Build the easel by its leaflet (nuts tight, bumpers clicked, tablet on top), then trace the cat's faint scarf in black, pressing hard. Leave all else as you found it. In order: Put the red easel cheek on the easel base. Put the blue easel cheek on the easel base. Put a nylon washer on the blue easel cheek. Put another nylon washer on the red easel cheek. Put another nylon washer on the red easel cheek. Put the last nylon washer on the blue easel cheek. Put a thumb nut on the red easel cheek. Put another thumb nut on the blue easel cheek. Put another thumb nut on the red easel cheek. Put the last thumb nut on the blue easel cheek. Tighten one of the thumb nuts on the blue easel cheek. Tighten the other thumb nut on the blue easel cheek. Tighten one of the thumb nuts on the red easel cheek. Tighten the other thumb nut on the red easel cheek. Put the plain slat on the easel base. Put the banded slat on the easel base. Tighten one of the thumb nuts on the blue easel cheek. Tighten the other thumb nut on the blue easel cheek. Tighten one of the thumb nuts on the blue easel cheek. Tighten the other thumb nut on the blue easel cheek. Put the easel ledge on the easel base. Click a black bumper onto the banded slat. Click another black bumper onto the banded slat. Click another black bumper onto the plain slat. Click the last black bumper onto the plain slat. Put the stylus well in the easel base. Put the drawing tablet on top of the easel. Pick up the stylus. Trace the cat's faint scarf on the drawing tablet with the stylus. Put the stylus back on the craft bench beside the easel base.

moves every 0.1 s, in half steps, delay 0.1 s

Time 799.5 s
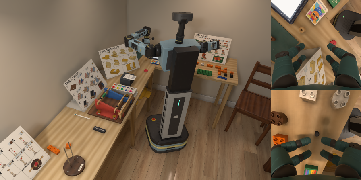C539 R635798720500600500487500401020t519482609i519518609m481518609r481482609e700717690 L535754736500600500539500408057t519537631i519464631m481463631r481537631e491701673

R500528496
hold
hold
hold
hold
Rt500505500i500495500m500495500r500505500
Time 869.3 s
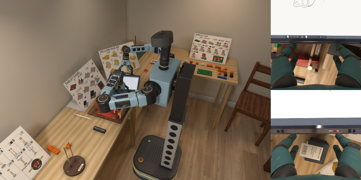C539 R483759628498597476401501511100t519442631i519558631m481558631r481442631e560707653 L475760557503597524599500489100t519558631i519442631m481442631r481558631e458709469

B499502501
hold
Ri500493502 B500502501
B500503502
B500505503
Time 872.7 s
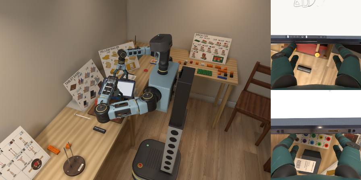C539 R471758608491597477401494514100t518442631i519558631m481558631r481442631e551707640 L462759537497597524599506487100t518558631i519442631m481442631r481558631e459708447

R488502457499510514500i500493501 L464500502507512511500
R488502457499510514500i500494501 L466500503507512513500
R490502457499510514500 L466500503509512511500
R488502457499510514500 L468500503509512511500
R488502457499510514500 L468500503509512511500
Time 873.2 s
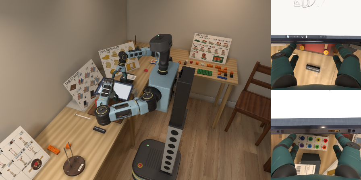C539 R469760604481596480404486523100t518441631i519558631m481558631r481442631e552708640 L453760534492596527596514478100t519558631i519442631m481442631r481558631e460708443

R488502455499510514500t505505500 L468502503507512511500
R486504454499510514500 L468502503509512511500
R484504454501508514500 L466504503509512511500
R480506454501508514500 L466506501509512511500
R480512454499508512500 L470512501507512509500
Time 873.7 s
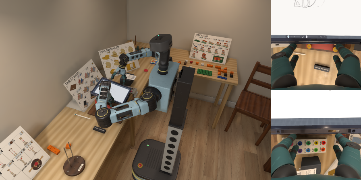C539 R467762600473595484407478530100t519442631i519558631m481558631r481442631e552709640 L445762532487595530593522470100t519559631i519442631m481442631r481558631e461708440

R482516456499506510500 L476516504507510507500t506499500
R487512465t505505501 L487512509
R491504471
Ri500495502 L507496515i500496499
hold
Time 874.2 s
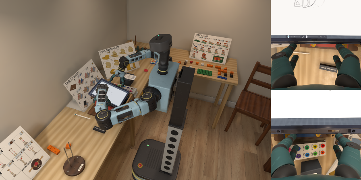C539 R464765596469594487410474534100t519442631i519558631m481558631r481442631e549711639 L439765530485594532590526466100t519559631i519442631m481442631r481558631e462709437

hold
R498506480i500494501 L512504519t505498500
R498518480496498504500 L512516519
R498528480 L512528519
R496532480t505504501 L510532519e497510514
R496530480 L510530517
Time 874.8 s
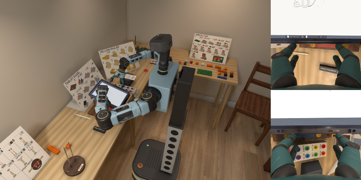C539 R464769597468594487410474534100t519442631i519558631m481558631r481442631e550712639 L439769530485594532590526466100t519558631i519442631m481442631r481558631e462711438

R496528478t505504501 L510526517
R496522478i500494501 L510520517
R496514478t505504501 L510512517
L512504517
R498500478
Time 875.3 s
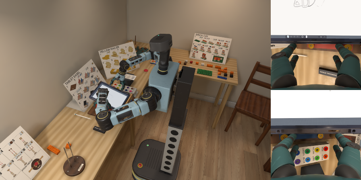C539 R464775597468594487410474534100t519442631i519558631m481558631r481442631e550714639 L439775530485594532590526466100t519558631i519442631m481442631r481558631e462712438

hold
R498496478 L512498517
R498496478
Rt505503501
L512496517
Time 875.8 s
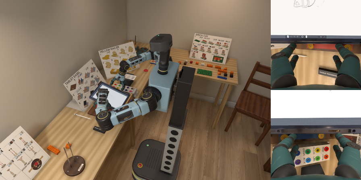C539 R465775597469594487410475534100t519442631i519558631m481558631r481442631e550714639 L440775530485594532590526465100t519558631i519442631m481442631r481558631e462712438

hold
Rt505503500
Lt504498500
R496496480t505499500i500498502m500504500r500497500 L511498515t505502500i500493499m500497500r500504500
R497498486t505498500i500499502 L507498511t505503500i500492499
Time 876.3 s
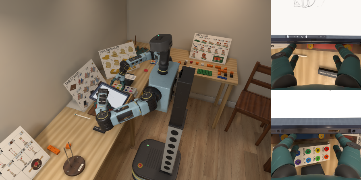C539 R465775597468594487410475535100t519442631i519558631m481559631r481441631e550714639 L440775530485594532590526466100t519558631i519442631m481441631r481559631e462712438

R499498492r500497500 L506500503t505504500r500503500
R502500498t505497500i500500501 L502500496i500491498
R504490502t504496499i500501500 L501492492t505505499i500491497
R506474505i500502500 L499474490i500493498
R505450507t503497499i500503499 L501450490t503503499i500499500
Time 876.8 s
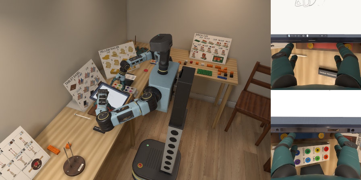C539 R465774597467593485409474533103t522439632i519558633m481562631r481438631e551713639 L439774529486593533590526465112t522562631i519433630m481439631r481562631e463712436

R507430509t502498499i500503499 L501428488t500502499i500504501
R505434509t497500500 L499434490t496499500i500506501
R503456506t495501500i500502499 L499456494
Lt496498500
R500494500 Lt498499500
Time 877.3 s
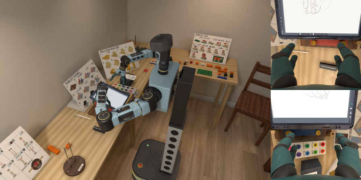C539 R466763599467593485410473534107t520438631i519561632m481562631r481438631e553710640 L439763528485593534590526466107t520562631i519438631m481439631r481562631e463708434

hold
hold
R502480498e496486502
R502462498
R502446498
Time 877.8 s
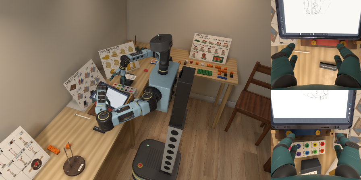C539 R466761599467593485410473534107t519438631i519562631m481562631r481438631e553708641 L439764528486593534590526466107t519562631i519439631m481439631r481562631e463709434

R502444498
R502458498
hold
hold
hold
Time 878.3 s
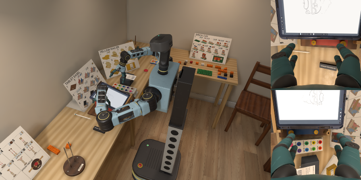C539 R466753599467593485410474534107t519438631i519562631m481562631r481438631e553706641 L439763528486593534590526466107t519562631i519439631m481439631r481562631e463709434

hold
hold
Rt500499500i500501500m500501500r500499500
Rt500497500i500503500m500503500r500497500
Rt500496500i500504500m500504500r500496500
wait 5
R491498489502526496500t500512500i500488500m500488500r500512500 L503478486
R482498478505552492500 L507458471498502498500
R475498469505572488500t500511500i500489500m500489500r500512500 L510444439495502493500e518466460
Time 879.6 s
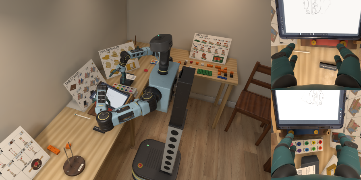C539 R465753598467594488412475540103t519441632i519560632m481561632r481440632e549706640 L439762527486593534590526466107t519562631i519439631m481439631r481562631e464708432

R475498467505578488500t500511499i500490499m500490499r500511499 L515446409489504487500
R477498472505580488500t500511497i500490499m500489499r500511498 L519454385486504483500
R478498474503580488500t500512491i500489495m500489495r500512493 L522460376482506480500
R478498476501580488500t500517483i500488488m500488488r500515486 L523464372480506478500
R480498478499580488500t500515484i500483482m500483482r500516483e430498459 L522466374480506478500
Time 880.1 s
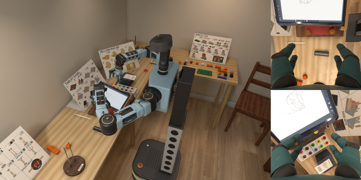C539 R460753593475597507445480581068t519460625i519544629m481544629r481458628e533707633 L443752506495596526591515462107t519561631i519439631m481439631r481562631e473702419

R480500478497580488500t501511488i500486485m500486485r500513486e434496457 L522468380482506480500
R480500478497580490500t501509493i500489489m500489489r500509490 L518470393485504485500
R480498478495580489500t500509496i500491493m500491493r500508494 L515480427
R480498480495580491500t500508499i500492496m500492496r500509497
R478500480493578491500t500505500i500492498m500492498r500508499
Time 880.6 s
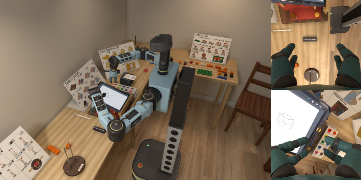C539 R456753589490598514493485599032t519477609i519526611m481526611r481474611e523707626 L446746485506598517591501459107t519561631i519439631m481439631r481562631e482699410

R478500480491578493500t500504499i500498498m500498498r500503498
R476500476489578493500t500501500i500496500m500496500r500503500
R476500476488576495500i500498500
R484500480492554497500e475498471
Ri500499500m500499500r500501500
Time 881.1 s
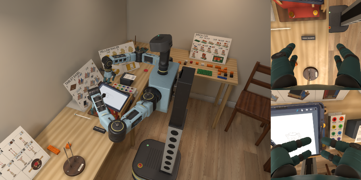C539 R451754584504600509548490587020t519483609i519519609m481519609r481482609e514709617 L446746484507598516591500459107t519561631i519439631m481439631r481562631e482699409

R498498498
hold
hold
hold
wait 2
R506498503
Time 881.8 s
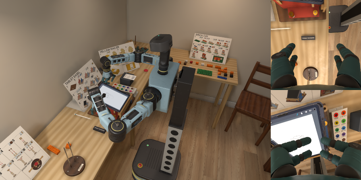C539 R449754582505600507558491581019t519483609i519518609m481518609r481482609e513708616 L446746484507598516591500459107t519561631i519439631m481439631r481562631e482699409

hold
hold
R504500502 L502498502
hold
hold
hold
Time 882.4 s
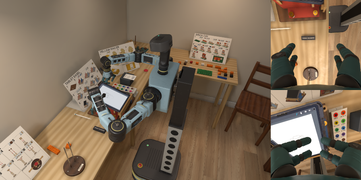C539 R450754582505600507558491581019t519483609i519518609m481518609r481482609e513708616 L446746484507598516591500459107t519561631i519439631m481439631r481562631e482699410

B502504504
B508514517
B515528534
B521540549
B525549559
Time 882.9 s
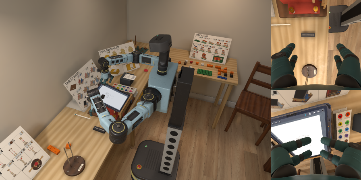C539 R443753575504600506554492584019t519483609i519518609m481518609r481482609e504708610 L445745476506599515593500463107t519561631i519439631m481439631r481562631e482699402

B526551561
L506498499 B524547556
B519537545
B512523529
hold
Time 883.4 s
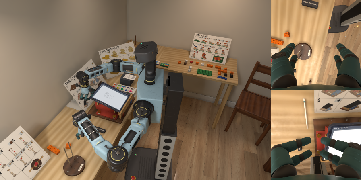C539 R413754529504600509537491593019t519483609i519518609m481518609r481482609e468708578 L434747432503598518598500482107t519561631i519439631m481439631r481562631e487699370

hold
hold
hold
hold
hold
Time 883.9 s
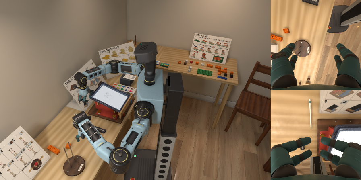C539 R412754527503600508535492593019t519483609i519518609m481518609r481482609e464708575 L434746430503599517599500483107t519561631i519439631m481439631r481562631e488699367

hold
hold
hold
hold
hold
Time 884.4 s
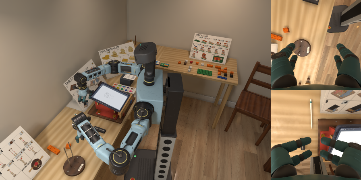C539 R412754526503600508535491593019t519483609i519518609m481518609r481482609e464708575 L434746430503598517599500484107t519561631i519439631m481439631r481562631e488699367

R494526501
R486554503
R478590504
R472610503
R472620503
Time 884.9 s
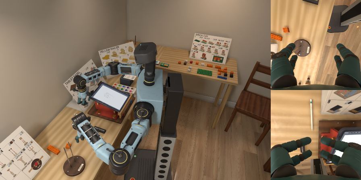C539 R409763526504600508535491593019t519483609i519518609m481518609r481482609e464713572 L434746430503598517599500484107t519561631i519439631m481439631r481562631e488699367

R474618503
R480604504
R488588503e501530472
R496556502e500516484
R500528502
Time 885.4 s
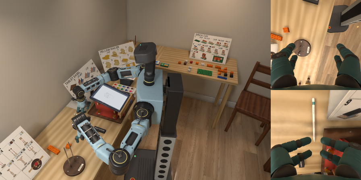C539 R404786526504600508535491593019t519483609i519518609m481518609r481482609e464721565 L434746430503598517599500484107t519561631i519439631m481439631r481562631e488699367

hold
hold
hold
R502528502
R500556502502500500500
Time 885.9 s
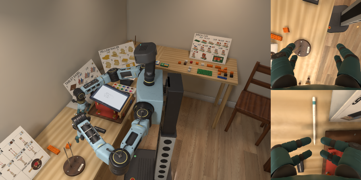C539 R404788526503600508535491593019t519483609i519518609m481518609r481482609e464721566 L434746430503598517599500484107t519561631i519439631m481439631r481562631e488699367

R500578502
R500580502504500500500
R502568500502500500500
R502552500
R502528502
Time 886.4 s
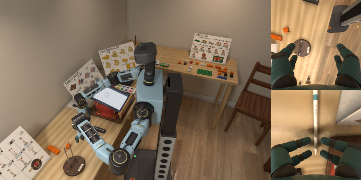C539 R403802527504599510535489593019t519483609i519518609m481518609r481482609e465727559 L434746430503598517599500484107t519561631i519439631m481439631r481562631e488699367

R502514502
hold
R502502502
hold
Rt500499501
Rr500499501
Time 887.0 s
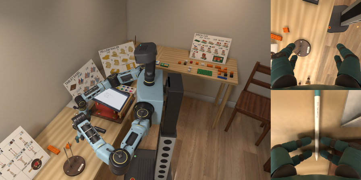C539 R403806526504599510535490593018t519483609i519518609m481518609r481483609e465728557 L434746430503598517599500484107t519561631i519439631m481439631r481562631e487699367

Rt500498501
R502500502t500504501i500495500m500495500r500504501
R502496502
Rt500505500i500495500m500495500r500505500
Rt500505500i500495500m500495500r500505500
R504496502t500505500i500495500m500495500r500505500
Rt500505500i500495500m500495500r500505500
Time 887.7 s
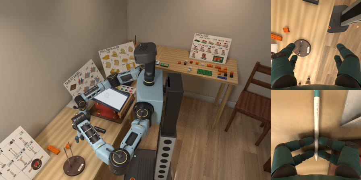C539 R403805527504599510535489593004t519490609i519511609m481511609r481489609e465728557 L434746430503598517599500484107t519561631i519439631m481439631r481562631e487699367

Rt500505500i500495500m500495500r500505500
Rt500501500i500499500m500499500r500501500
Rt500502498i500496497m500496497r500503497
Ri500496496m500496496
hold
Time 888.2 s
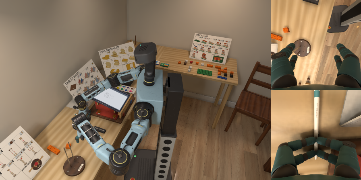C539 R403805527504599510535489593000t519493609i519509609m481508609r481492609e465728558 L434746430503598517599500484107t519561631i519439631m481439631r481562631e488699367

Rr500503498
Rt500503498i500495497m500496497
Ri500495496m500495496r500504497
hold
R502498502t500504497i500494495m500494495r500506496
R502494502
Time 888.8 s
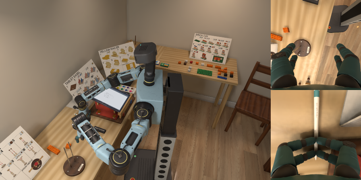C539 R403805527504599510535489593000t519493609i519508609m481508609r481492608e465728558 L434746430503598517599500484107t519561631i519439631m481439631r481562631e487699367

R502492502i500492494m500493494r500507495
R502486500
R504480500t500505496i500491493m500492493r500508494
R504472502
R504462502t500506495i500490492m500490492r500509493
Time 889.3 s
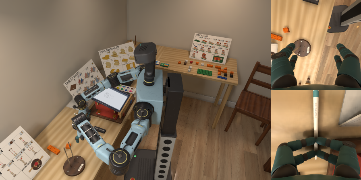C539 R403803526504599510535489593000t519493609i519508609m481508609r481492608e465727559 L434746430503598517599500484107t519561631i519439631m481439631r481562631e488699367

R502464502
hold
Rt500507495i500489491m500489491r500510492
Rt500507494i500488490m500488490r500511491
hold
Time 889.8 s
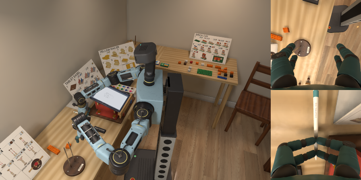C539 R403798527504599510535489593000t519493608i519508609m481508609r481493608e465725561 L434746430503598517599500484107t519561631i519439631m481439631r481562631e488699367

Rt500508493i500487488m500487489r500512490
R504494502
R504470502e495482508
R502442502t500509493i500486487m500486488r500513489
R502408500t500509492i500485486m500485487r500514488
R502388502500498500500
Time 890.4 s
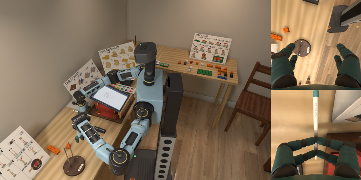C539 R403792527503599510535490593000t519493608i519508609m481508609r481493608e464723563 L434746430503598517599500484107t519561631i519439631m481439631r481562631e488699367

R506376503497484506500t500510491i500484485m500484485r500515487
R511378507497468512500e503450555
R519392514494450518500
R530412521492438521500t500511491i500483484m500483484r500516486
R545438535488434521500i500483483m500482483r500516485
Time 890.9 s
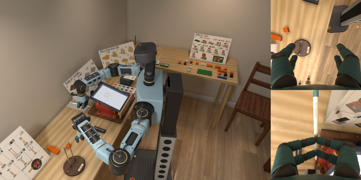C539 R405766528492599507512495599000t519493608i519508609m481508609r481493608e466713577 L434746430503598517599500484107t519561631i519439631m481439631r481562631e488699367

R556460544488438521500t500512490i500482482m500482482r500517484
R547480537491456513500
R528492521
R511498507
hold
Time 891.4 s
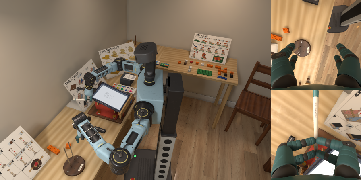C539 R412761534481598497483500599000t519493608i519508609m481508609r481493608e475712591 L434746430503598517599500484107t519561631i519439631m481439631r481562631e488699367

hold
hold
B497501497
B490505487
B479512473
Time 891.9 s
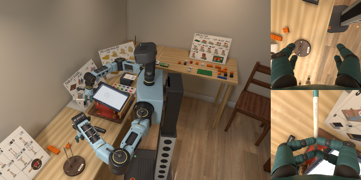C539 R414762535482598497485500599000t519493608i519508609m481508609r481493608e478712591 L434746431503598517598500482107t519561631i519439631m481439631r481562631e488699367

B467519459
B457525447
B450529437
B445533430
B443535426
